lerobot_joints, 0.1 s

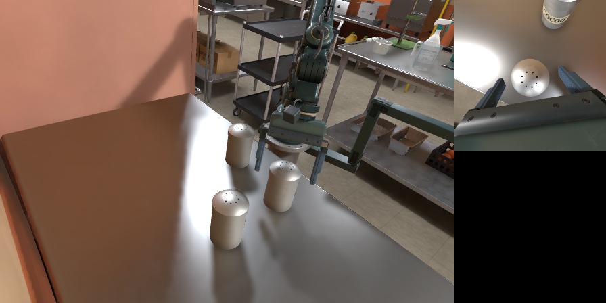R joints -22 5 121 0 34 0, 375 149 87, 32 12 -94, 37 -93 0, 110. Camera 892 314 496, -69 -43 -58, -58 81 10
{"j1.pos": -21.9, "j2.pos": 4.6, "j3.pos": 121.4, "j4.pos": 0.4, "j5.pos": 34.1, "j6.pos": 0.1, "grip.pos": 100}

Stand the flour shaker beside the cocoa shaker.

{"j1.pos": -21.7, "j2.pos": 7.3, "j3.pos": 122.2, "j4.pos": 0.3, "j5.pos": 30.5, "j6.pos": 0.0, "grip.pos": 100}
